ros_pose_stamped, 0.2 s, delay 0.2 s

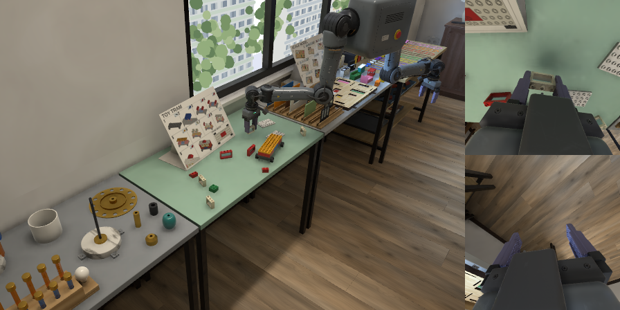R -55 -603 77, 0 0 -100, -97 26 0, 94. L 283 537 60, 1 0 -100, 15 -99 0, 47. Base. Camera -1162 1673 1080, 69 -48 -54, -57 -82 0
right_pose: {position: {x: -0.0548, y: -0.6031, z: 0.0770}, orientation: {x: -0.608, y: 0.794, z: -0.001, w: 0.001}}
right_gripper: {position: 0.0940}
left_pose: {position: {x: 0.2835, y: 0.5373, z: 0.0604}, orientation: {x: 0.997, y: 0.078, z: 0.004, w: 0.000}}
left_gripper: {position: 0.0471}
base: {forward: 0.0000, left: 0.0000, turn_left: 0.000}

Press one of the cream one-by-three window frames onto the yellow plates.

right_pose: {position: {x: -0.0556, y: -0.6032, z: 0.0770}, orientation: {x: -0.608, y: 0.794, z: -0.001, w: 0.001}}
left_pose: {position: {x: 0.1877, y: 0.5650, z: 0.0947}, orientation: {x: 0.983, y: 0.182, z: 0.000, w: 0.000}}
left_gripper: {position: 0.0373}
base: {forward: 0.0000, left: 0.0001, turn_left: 0.000}
